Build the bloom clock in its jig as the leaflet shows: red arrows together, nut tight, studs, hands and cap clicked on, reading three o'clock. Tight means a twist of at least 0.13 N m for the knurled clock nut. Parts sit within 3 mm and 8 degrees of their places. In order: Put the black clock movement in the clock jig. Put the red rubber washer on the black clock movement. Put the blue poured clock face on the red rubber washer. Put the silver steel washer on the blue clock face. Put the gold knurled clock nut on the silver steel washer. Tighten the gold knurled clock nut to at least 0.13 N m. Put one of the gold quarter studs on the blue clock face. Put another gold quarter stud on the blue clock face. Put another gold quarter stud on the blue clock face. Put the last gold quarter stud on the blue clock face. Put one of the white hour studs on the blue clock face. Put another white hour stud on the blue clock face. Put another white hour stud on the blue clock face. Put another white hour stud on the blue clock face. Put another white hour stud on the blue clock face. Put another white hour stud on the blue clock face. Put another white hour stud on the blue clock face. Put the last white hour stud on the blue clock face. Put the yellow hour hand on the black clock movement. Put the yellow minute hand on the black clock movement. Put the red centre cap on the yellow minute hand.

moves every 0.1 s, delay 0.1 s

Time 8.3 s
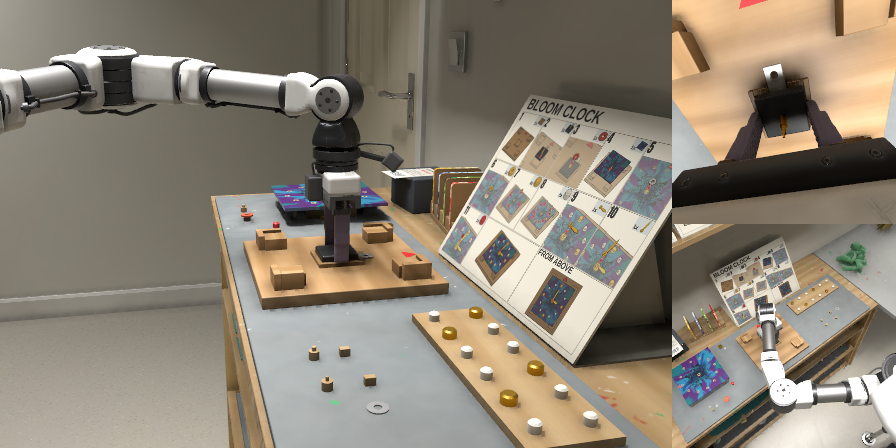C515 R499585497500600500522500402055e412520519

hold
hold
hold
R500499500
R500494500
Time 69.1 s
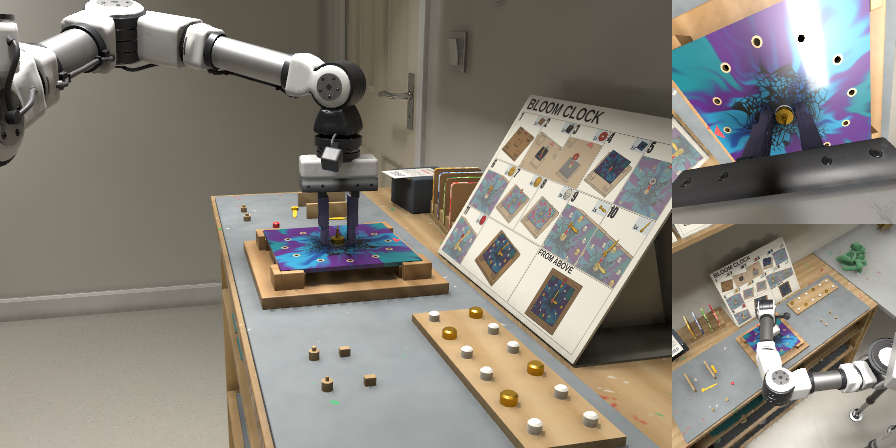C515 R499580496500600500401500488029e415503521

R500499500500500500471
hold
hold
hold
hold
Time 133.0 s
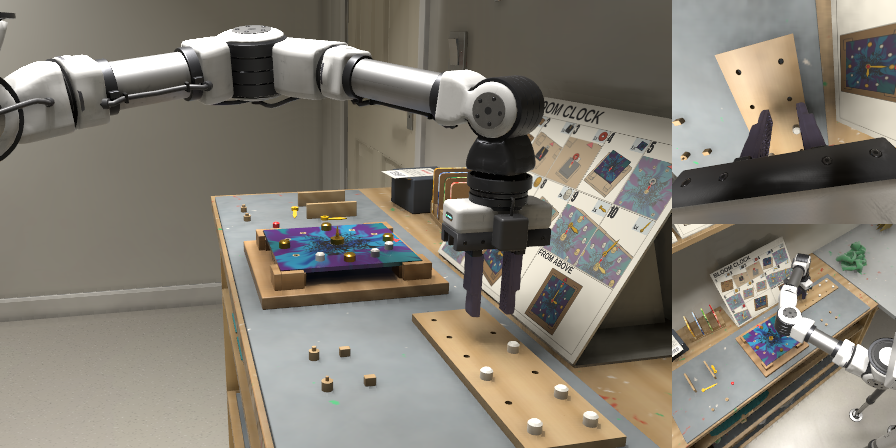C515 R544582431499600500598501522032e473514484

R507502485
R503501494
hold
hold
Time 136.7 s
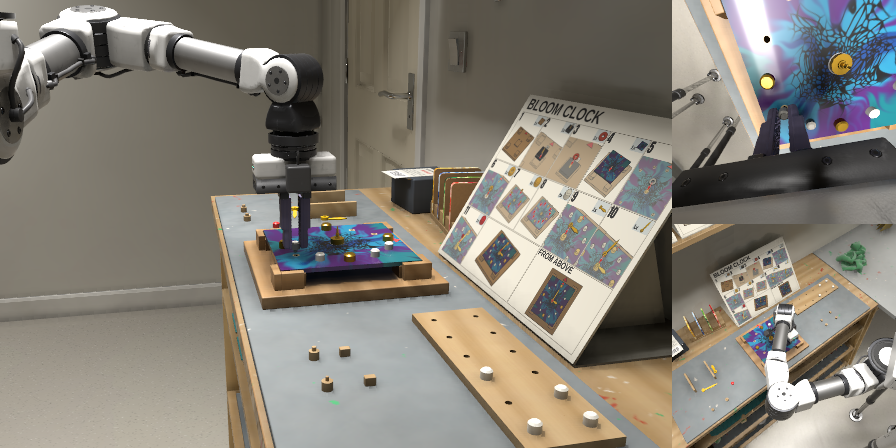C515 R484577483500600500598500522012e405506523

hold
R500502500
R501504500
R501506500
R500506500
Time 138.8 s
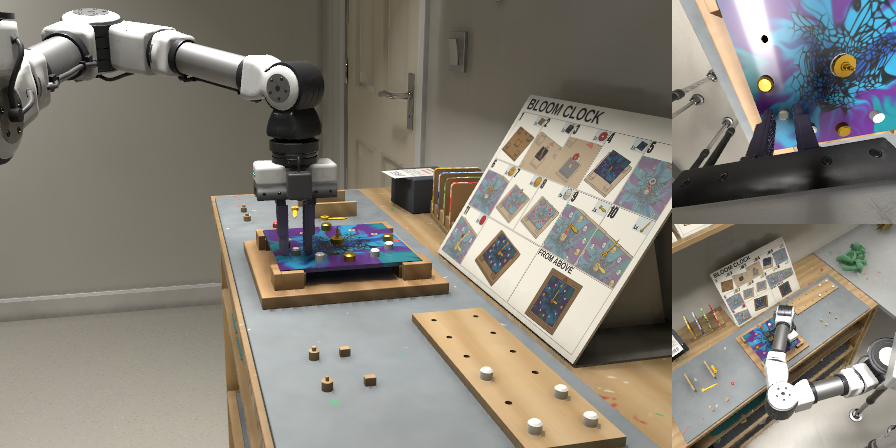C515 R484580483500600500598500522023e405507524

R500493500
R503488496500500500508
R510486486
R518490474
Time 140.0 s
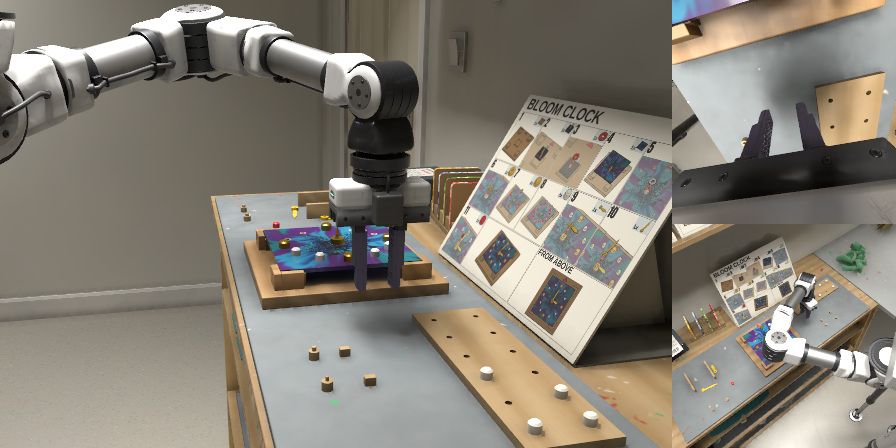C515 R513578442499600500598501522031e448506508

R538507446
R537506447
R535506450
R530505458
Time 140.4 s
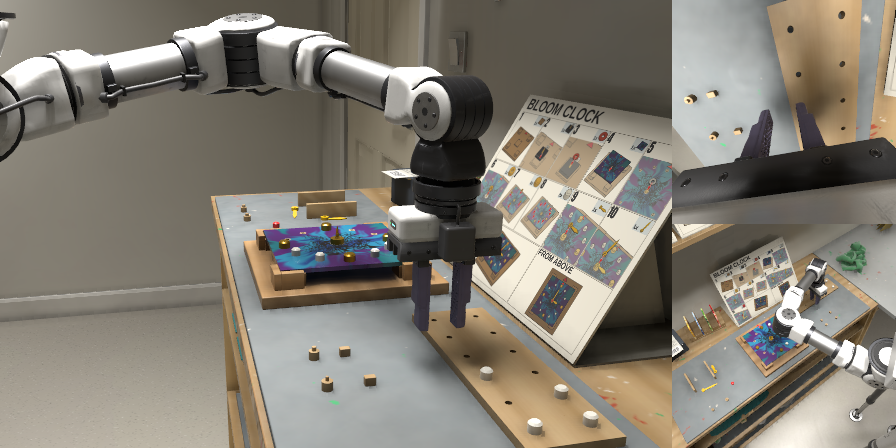C515 R529581419499600500598501522031e468509489

R522504469
R514502481
R507501492
hold
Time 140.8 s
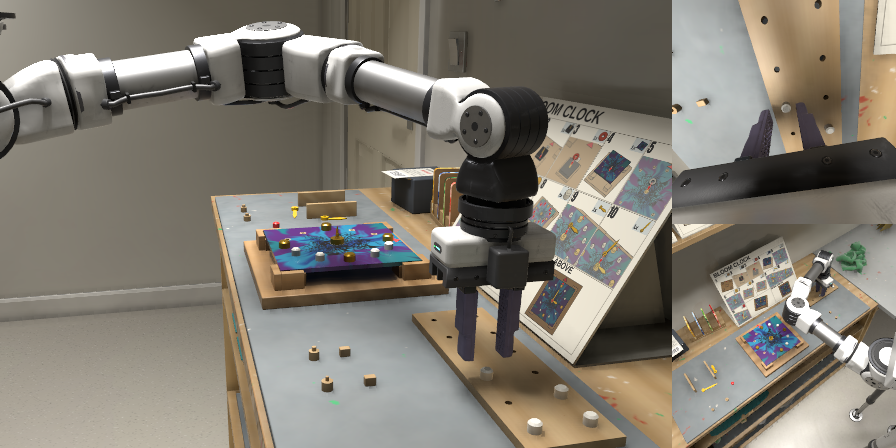C515 R537583408499600500598500522031e477512475

hold
hold
R500506500500500499493
R500511500
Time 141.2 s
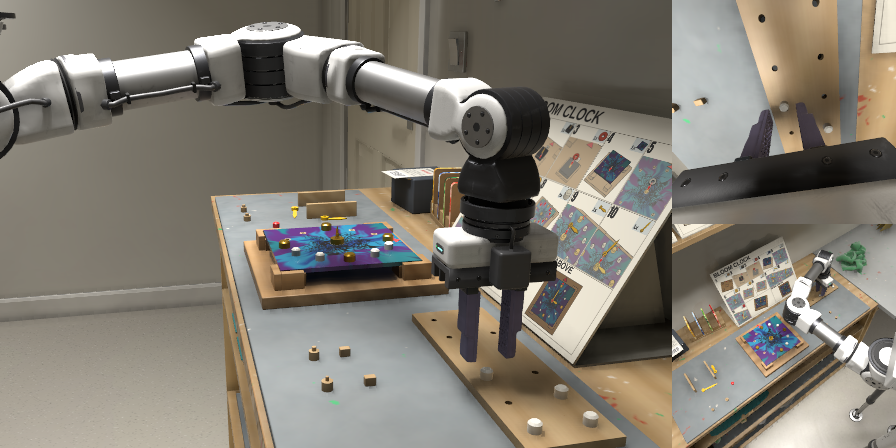C515 R537583408500600500598500522031e478512475

R500513500
R500511500
R500507500
R500503501500500500476
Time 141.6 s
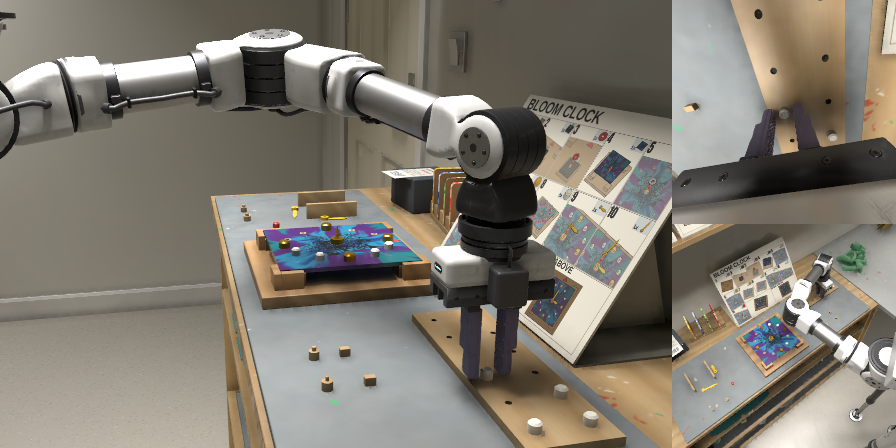C515 R537588408501600500598499522024e478515475

hold
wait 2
R500499500
R500494500
R500488502
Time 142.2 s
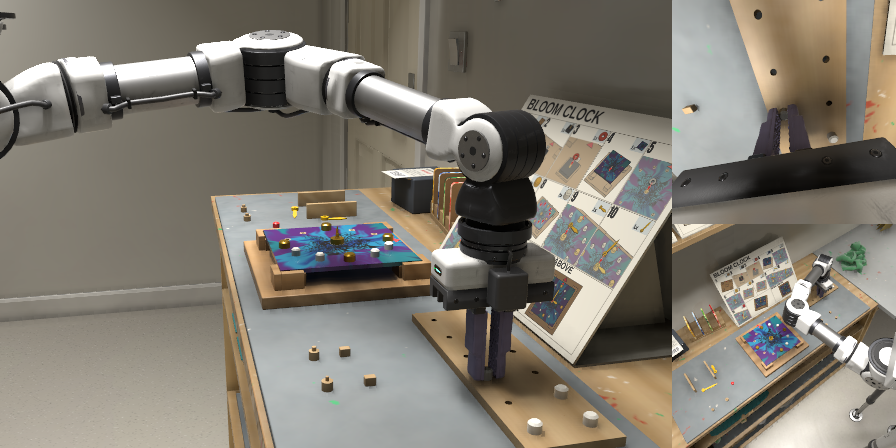C515 R537588408501600500598499522012e478515475

R497484512
R494482525
R490485543
R487490556
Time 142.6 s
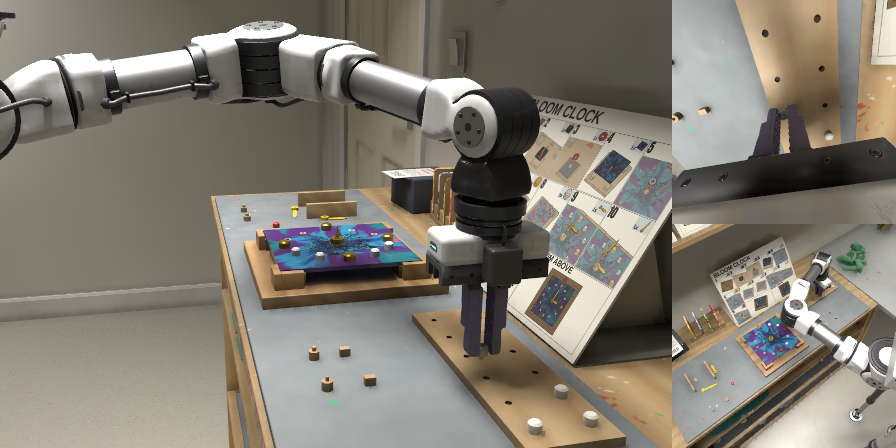C515 R536582413501600500598499522012e475511479

R486493563
R485493565
R485493565
R485492565
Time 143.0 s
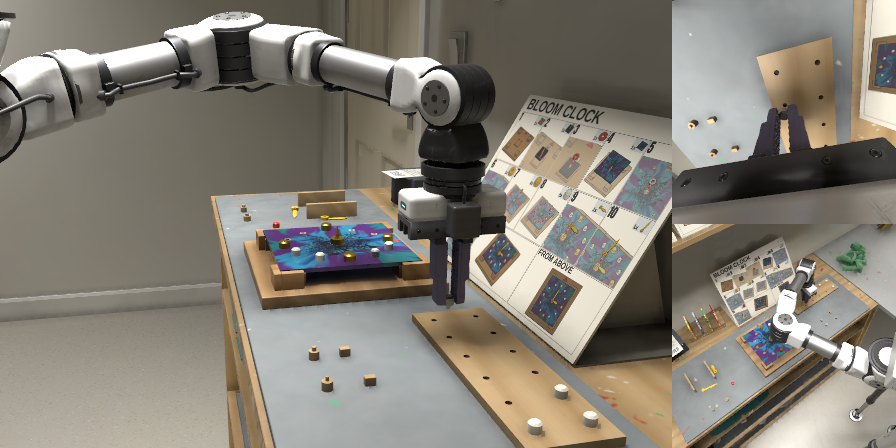C515 R530578438501600500598499522012e462508496

R485492565
R485493566
R485493565
R485493565
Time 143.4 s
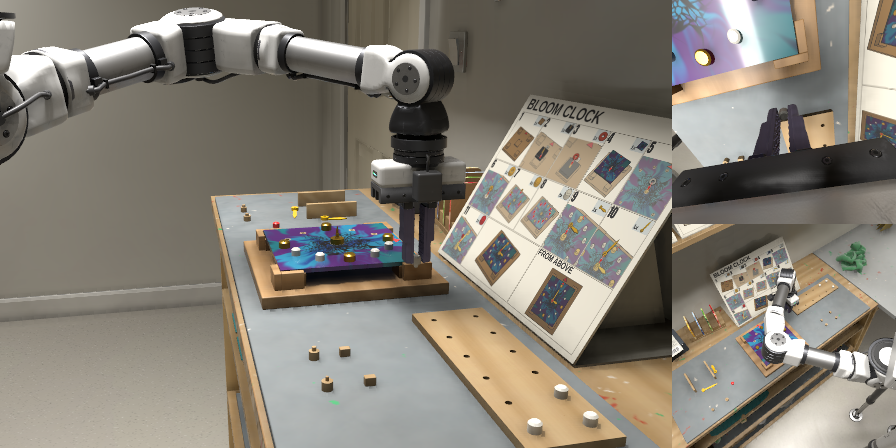C515 R524575465501600500598499522012e446507510

R485495565
R486498565
R486501562
R487504556
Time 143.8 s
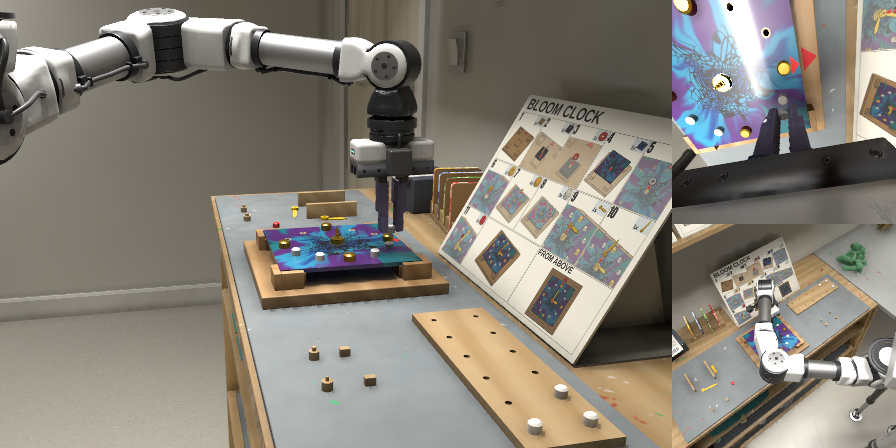C515 R518573492501600499598499522012e431507517

R491508540
R495511522
R499509509
hold
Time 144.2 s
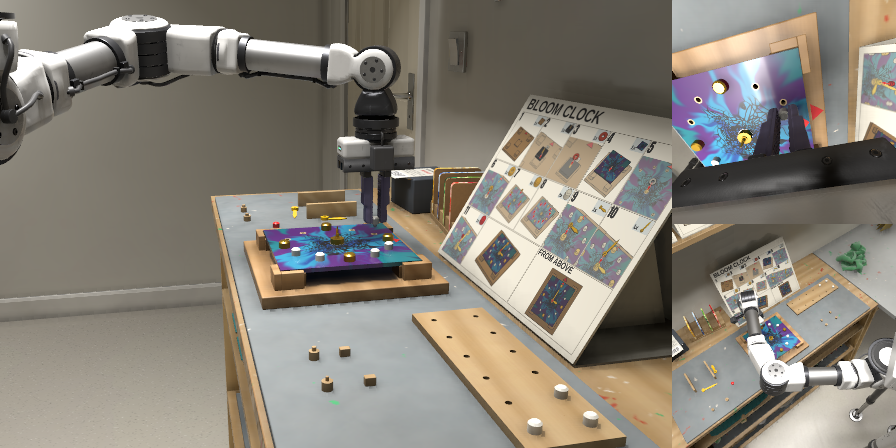C515 R514576509501600500598499522012e424509520

hold
hold
R500501499
R499502499
R499504500
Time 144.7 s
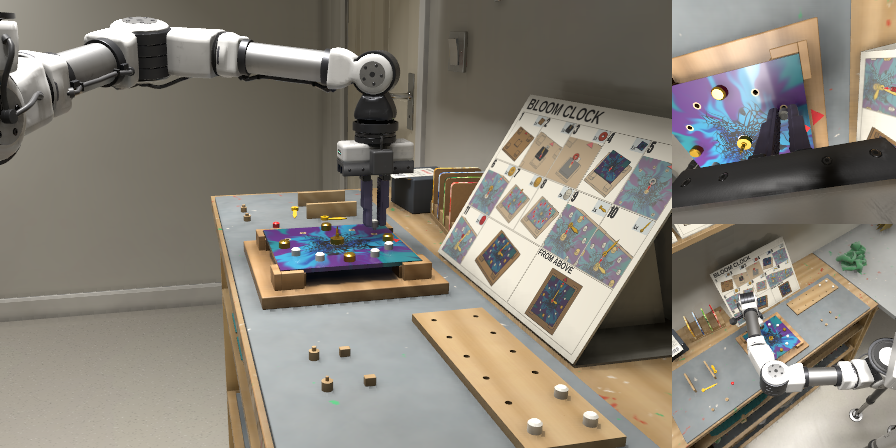C515 R514577510501600500598499522012e424510520

R500505500
R500506500
R500506500
R500506500
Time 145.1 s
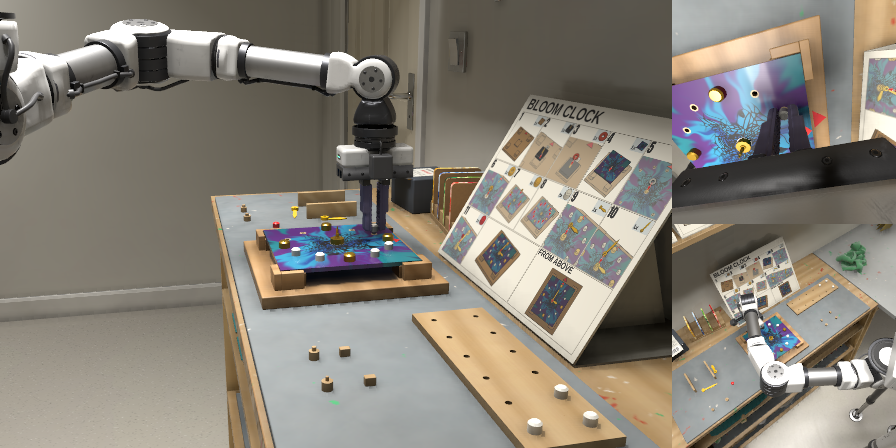C515 R514579510501600500598499522012e424511521

R500506500
hold
R500500500
hold
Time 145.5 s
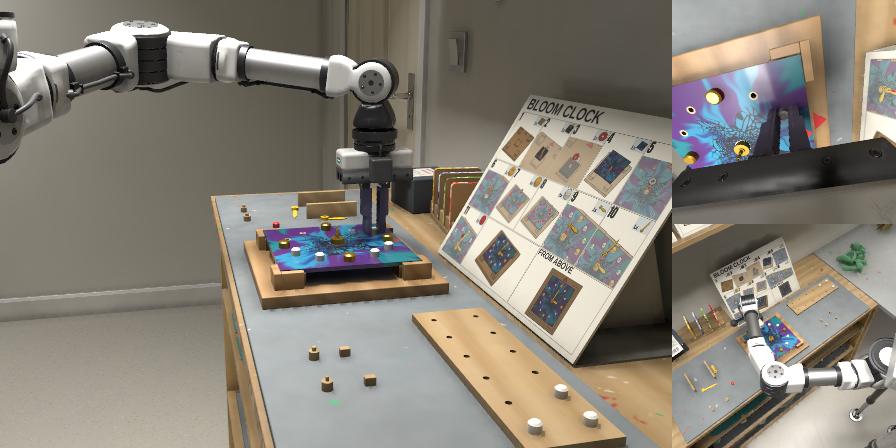C515 R514580510501600500598499522012e424511521

hold
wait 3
R500500500500500500514
R500500500500500500512
hold
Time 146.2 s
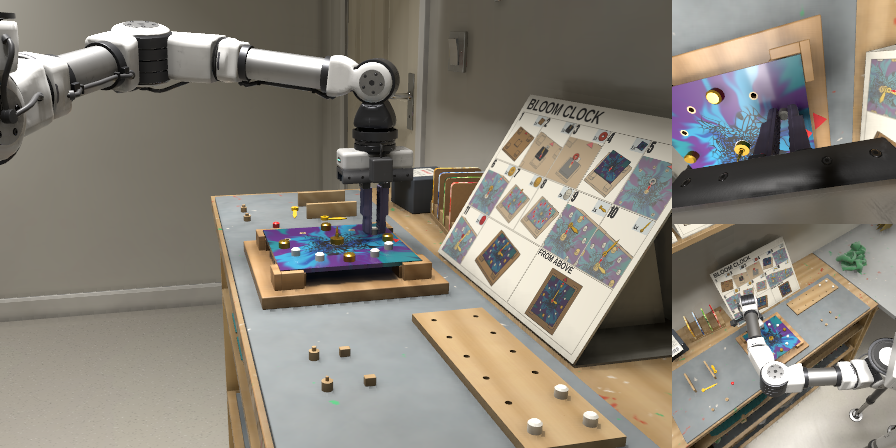C515 R514580510501600500598499522012e424511521

hold
hold
R500495500
R500489498500500500508
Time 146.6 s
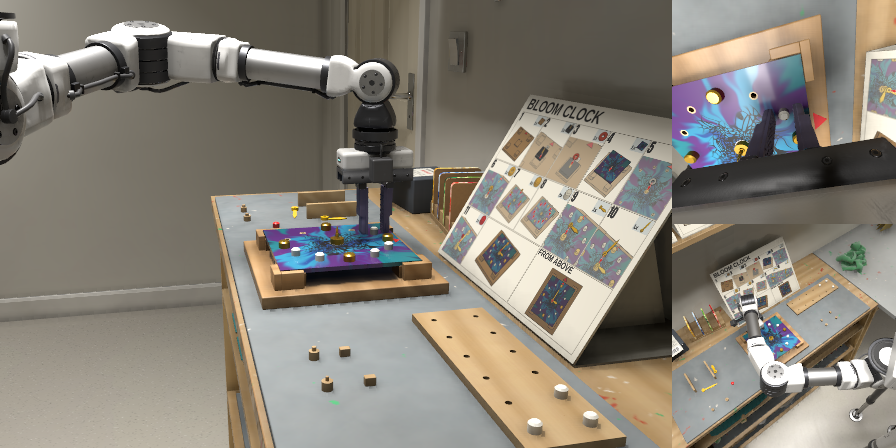C515 R514580510501600500598499522024e424511521

R504486489
R508487476
R514493461
R518500449
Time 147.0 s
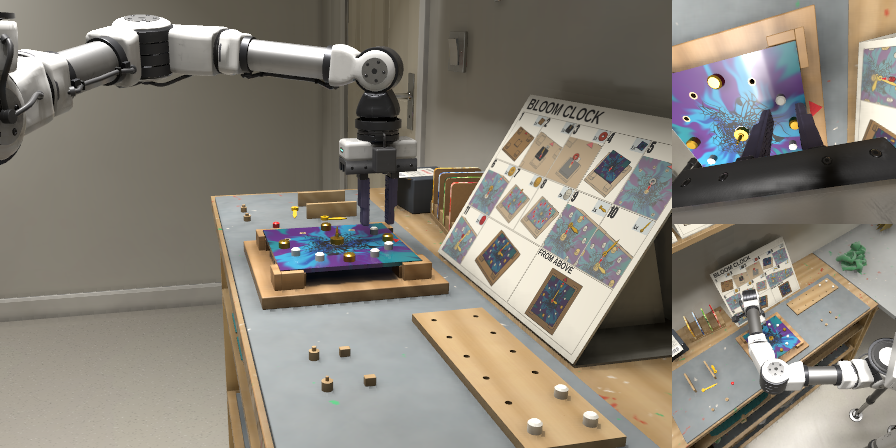C515 R515575505501600500598499522032e426509520

R521505442
R522506438
R522505437
R522505437
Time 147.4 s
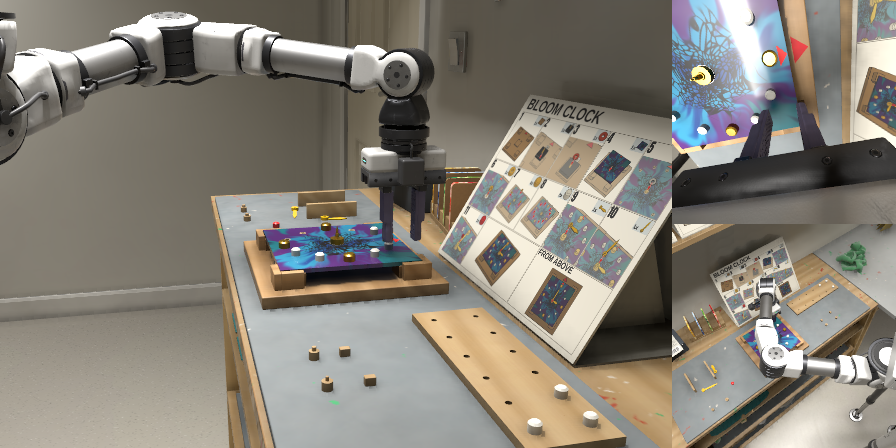C515 R523576482500600500598500522032e439508514

R522506438
R523506438
R523505437
R522505437
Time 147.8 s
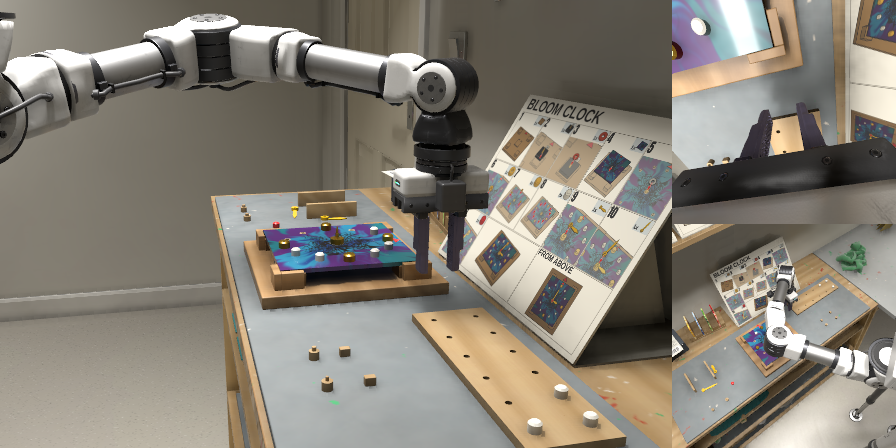C515 R533578456500600500598500522032e456509502

R522505438
R522505438
R522505438
R522506438
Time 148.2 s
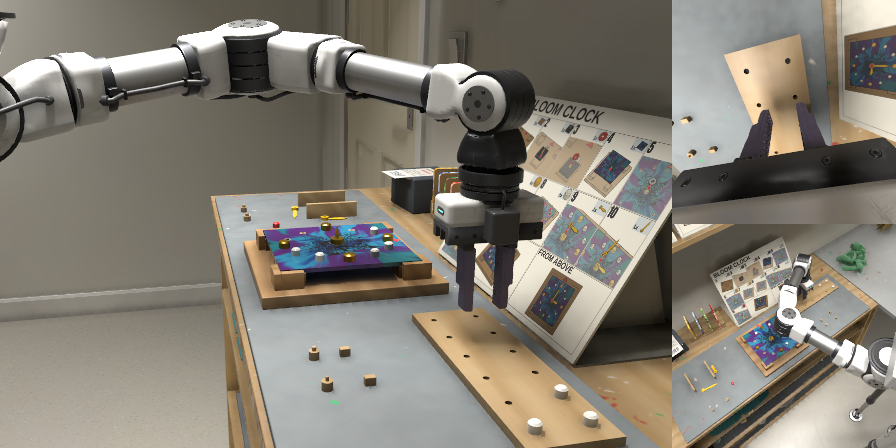C515 R542580430500600500598500522032e471512485

R520505443
R518504450
R514503461
R510502471
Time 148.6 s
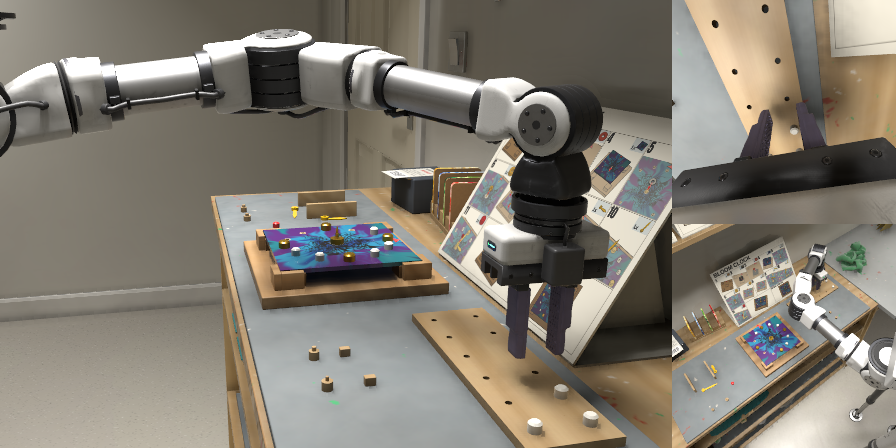C515 R550582406500600500598500522032e482515465

R506501484
hold
hold
hold
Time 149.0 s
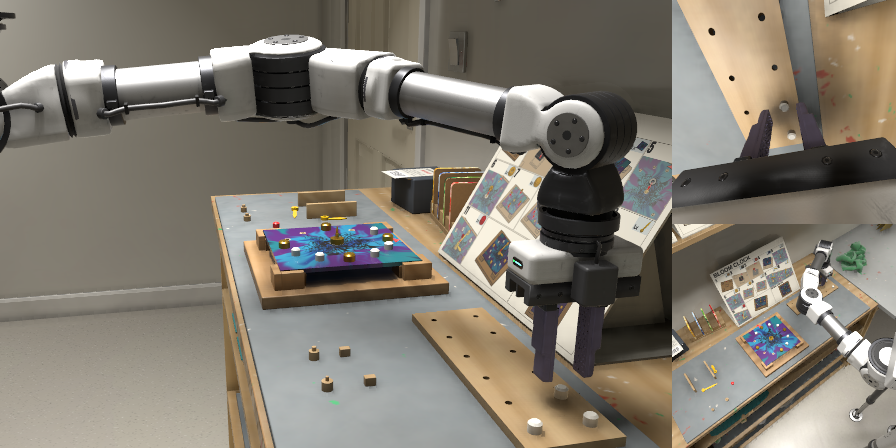C515 R553583398500600500598500522032e485516457

R500505500500500500493
R501511501
R501513501
R500511500
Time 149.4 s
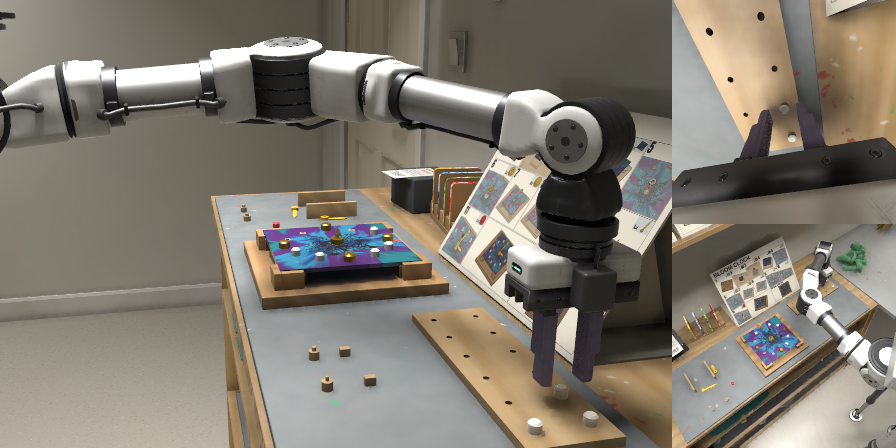C515 R553585399500600500598500522026e485517457

R500506500
R500503500500500500476
hold
hold
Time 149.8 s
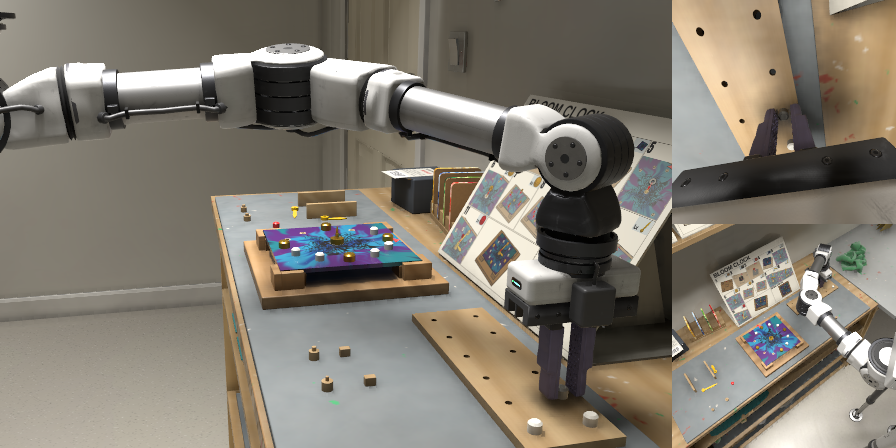C515 R553588399500600500598500522013e485519457

hold
R500500500
R500495500
R499489501
R493483509
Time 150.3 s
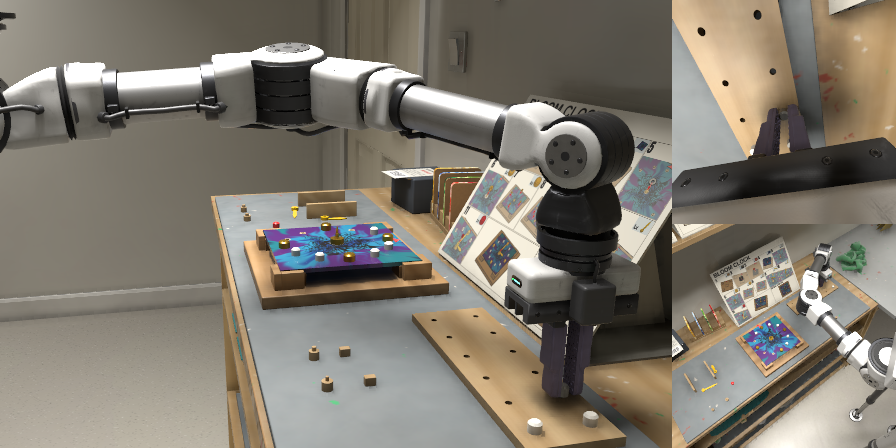C515 R553587399500600500598500522012e485518457

R486482520
R477486535
R469491545
R464493551
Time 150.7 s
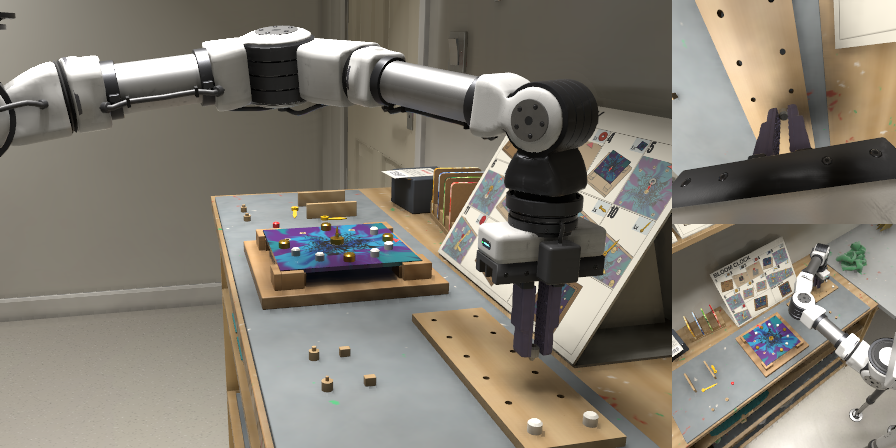C515 R546581409501600500598499522012e481514467

R462494553
R462494553
R462494553
R462494553
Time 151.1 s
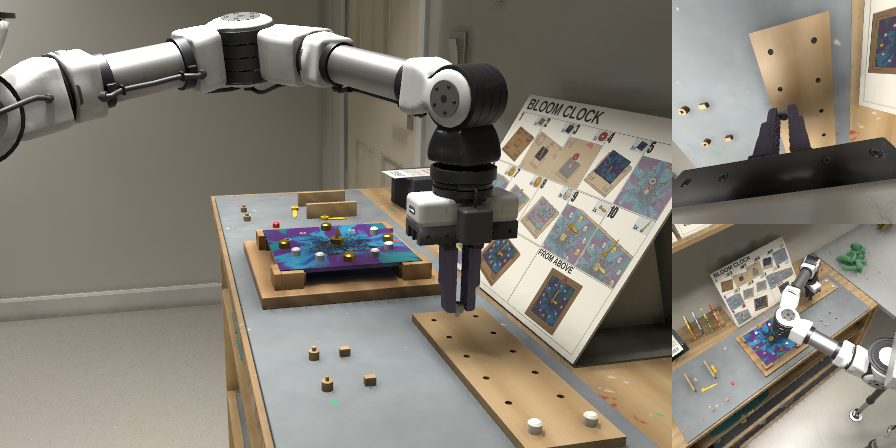C515 R531578431501600500598499522012e468509490

R462494554
R462494554
R463494553
R463494553
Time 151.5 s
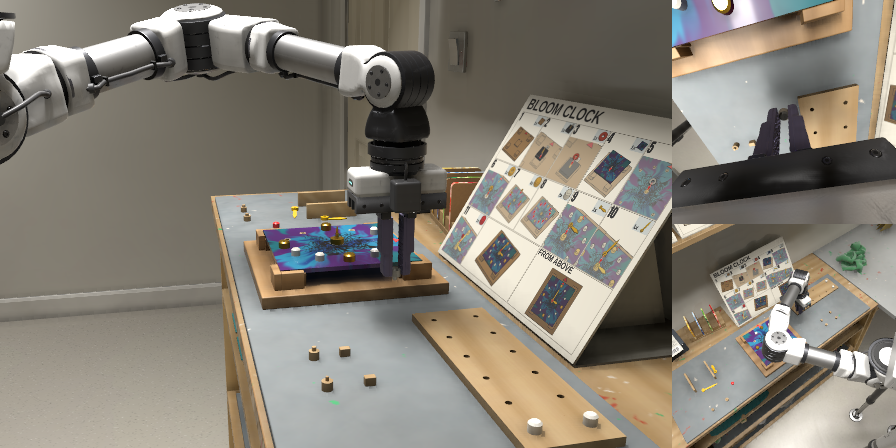C515 R515575453501600500598499522012e448505508

R463494553
R462496553
R462498553
R462500553
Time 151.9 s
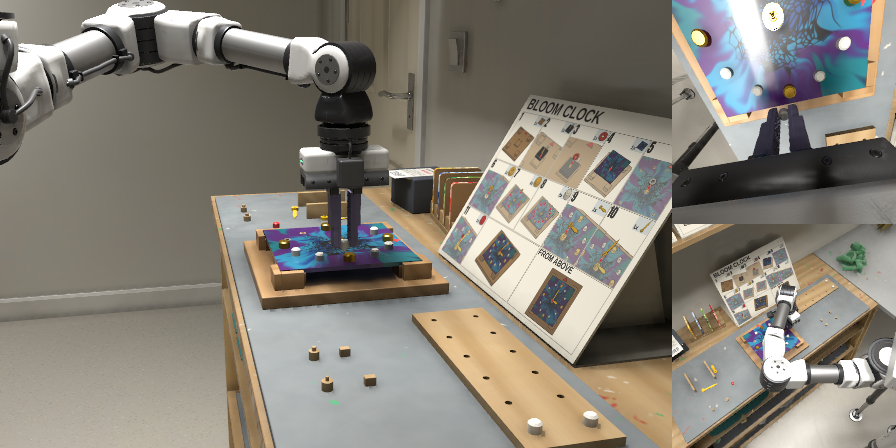C515 R499573475501600500598499522012e425504519

R463501552
R465502550
R469504544
R478508531
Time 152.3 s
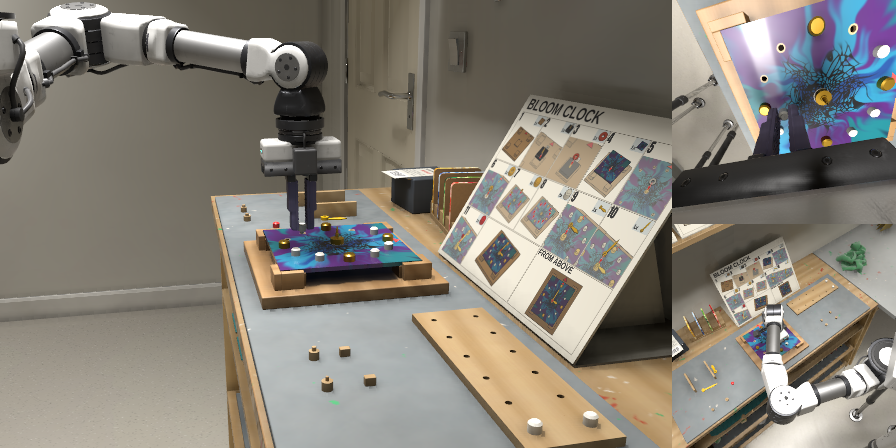C515 R485574496501600500598499522012e401504523

R488511517
R496509507
hold
hold
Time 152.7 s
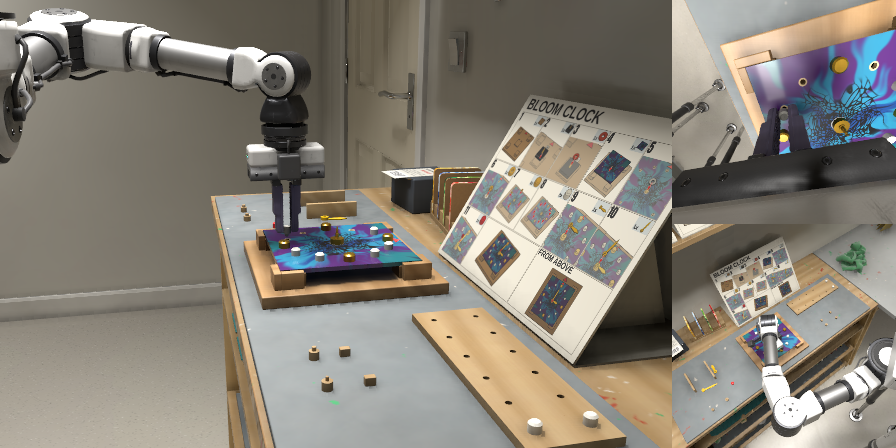C515 R480577503500600500598500522012e393507524

hold
R500501499501500499500
R500502499502500497500
R500504500502500496500
R500505501
